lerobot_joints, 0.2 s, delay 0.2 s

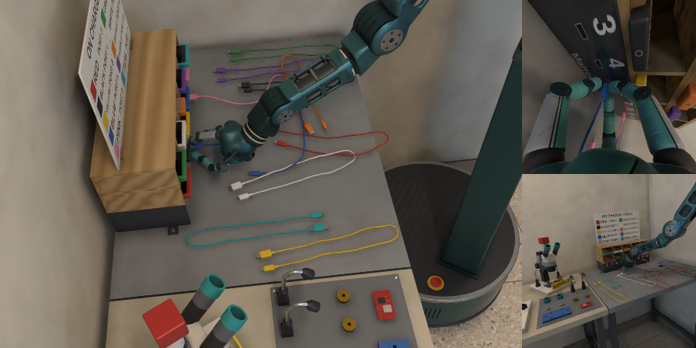R joints -54 29 43 -5 -29 69, 517 437 46, 91 20 -37, 41 -56 71, 19, tips 0 -22 152, 7 4 152, -21 12 152. Torso joints 704. Base. Camera -121 1105 1058, 35 -51 -78, -86 -50 -6
{"j1.pos": -53.7, "j2.pos": 29.0, "j3.pos": 42.5, "j4.pos": -4.5, "j5.pos": -29.3, "j6.pos": 68.8, "grip.pos": 13, "thumb_x.pos": 0.0, "thumb_y.pos": -21.7, "thumb_z.pos": 151.9, "index_x.pos": 6.7, "index_y.pos": 3.9, "index_z.pos": 152.1, "middle_x.pos": -20.9, "middle_y.pos": 12.1, "middle_z.pos": 152.2, "t1.pos": 704.0, "forward.pos": 0.0, "left.pos": 0.0, "turn_left.pos": 0.0}

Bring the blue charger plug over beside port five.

{"j1.pos": -46.8, "j2.pos": 21.5, "j3.pos": 54.4, "j4.pos": 28.7, "j5.pos": -33.6, "j6.pos": 36.3, "grip.pos": 13, "thumb_x.pos": 0.0, "thumb_y.pos": -21.6, "thumb_z.pos": 152.0, "index_x.pos": 6.8, "index_y.pos": 4.1, "index_z.pos": 152.2, "middle_x.pos": -21.3, "middle_y.pos": 12.6, "middle_z.pos": 152.0, "t1.pos": 704.0, "forward.pos": 0.0, "left.pos": 0.0, "turn_left.pos": 0.0}
